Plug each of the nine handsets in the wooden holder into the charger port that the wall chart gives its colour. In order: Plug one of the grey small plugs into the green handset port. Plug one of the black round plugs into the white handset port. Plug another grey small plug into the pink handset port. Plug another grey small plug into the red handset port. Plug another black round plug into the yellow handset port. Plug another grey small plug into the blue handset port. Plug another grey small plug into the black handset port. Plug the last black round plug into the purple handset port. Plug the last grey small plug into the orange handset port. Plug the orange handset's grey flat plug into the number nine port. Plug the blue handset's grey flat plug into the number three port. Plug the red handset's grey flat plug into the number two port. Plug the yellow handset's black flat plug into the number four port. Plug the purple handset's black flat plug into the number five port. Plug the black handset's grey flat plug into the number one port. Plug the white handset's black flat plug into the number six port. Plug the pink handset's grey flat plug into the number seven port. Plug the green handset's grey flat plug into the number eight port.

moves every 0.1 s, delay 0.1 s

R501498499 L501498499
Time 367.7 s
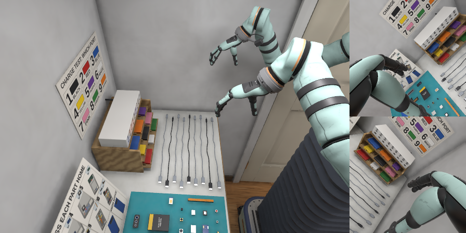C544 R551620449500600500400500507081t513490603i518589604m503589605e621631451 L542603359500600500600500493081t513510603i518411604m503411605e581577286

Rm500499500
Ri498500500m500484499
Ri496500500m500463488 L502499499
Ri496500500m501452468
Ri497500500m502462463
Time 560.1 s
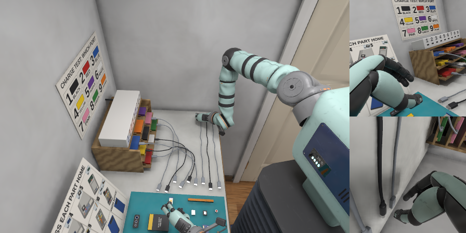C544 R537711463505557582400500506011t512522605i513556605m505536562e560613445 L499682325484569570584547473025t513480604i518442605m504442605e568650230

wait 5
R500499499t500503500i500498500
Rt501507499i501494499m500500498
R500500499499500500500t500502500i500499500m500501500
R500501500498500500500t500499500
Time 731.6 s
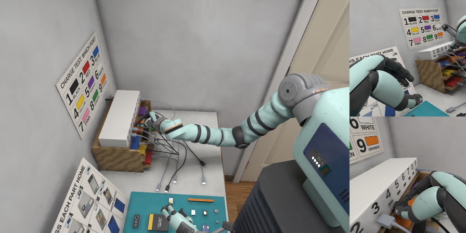C544 R463669411419557510506492599003t514528604i513550606m506537556e567670392 L499665317484569570584547473026t513480604i518442605m504442605e566639219

hold
R501498500
R502497501m499499501
hold
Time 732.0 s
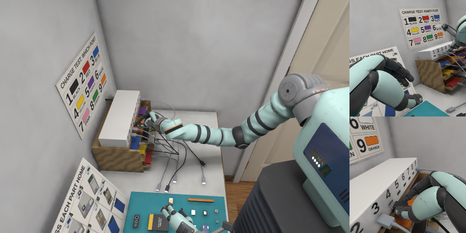C544 R463669411419557510506492599004t513528605i513550606m506537556e567670392 L499665317484569570584547473026t513480604i518442605m504442605e566639219

R501498501
R500498500
hold
R499498500
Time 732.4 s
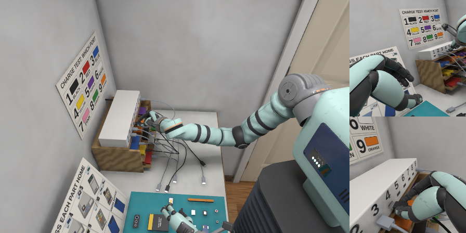C544 R463669411419557510506492599003t513528605i513550606m505536557e567670392 L499665317484569570584547473026t513480604i518442605m504442605e566639219

hold
R499499499
R498499499
R498499499
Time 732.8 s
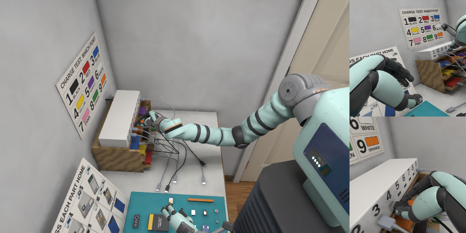C544 R462668411419557510506492599003t513528605i513551606m505536557e566670392 L500665317484569570584547473026t513480604i518442605m504442605e566639219

R501499500t502506498i500493497
Rm500501499
hold
Ri501494498
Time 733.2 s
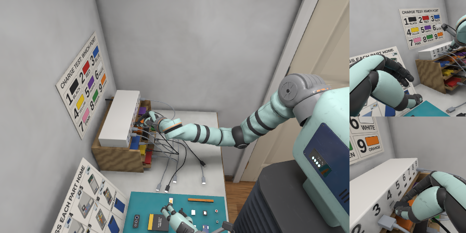C544 R462669411419557510506492599003t513527604i513550605m505537557e566670392 L499665317484569570584547473026t513480604i518442605m504442605e566639219

hold
hold
R501498500500501500500t502507498
R501498499499502501500t502512497i502489497
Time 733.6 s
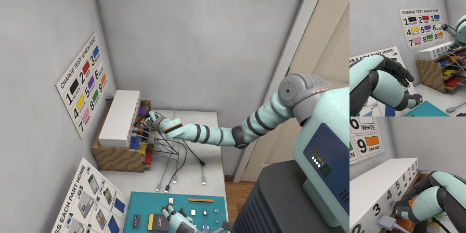C544 R462669411419557510506492599004t514527604i513550605m505537556e566670391 L499665317484569570584547473026t513480604i518442605m504442605e566639219

R501498499499503501500t502516495i502485495m500500499
R501498500499503500500m500500498
R500499500
Ri503485494m500500498
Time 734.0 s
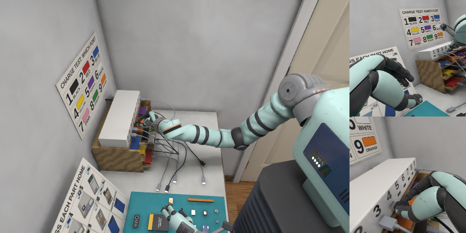C544 R462669411419557512510493599003t514528604i513550606m505538555e565670390 L499665317484569570584547473026t513480604i518442605m504442605e566639219

Rm500500498
hold
hold
hold
